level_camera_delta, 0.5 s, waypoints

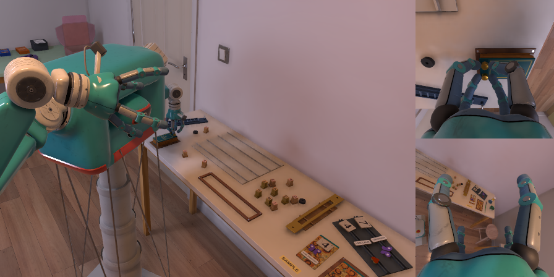R -101 278 609, 82 34 46, 44 15 -89, 126, tips 0 -73 123, 72 0 123, 0 72 123, -72 0 123. L -130 834 1518, 0 100 -1, -14 -1 -99, 23, tips 0 18 123, 18 0 123, 0 -19 124, -19 0 123. Base. Camera 898, 2 50 87, 100 -5 0

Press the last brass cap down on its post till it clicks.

R500500500 L500507500500500500482t500492499i491500498m500511498r509500498 B500500500
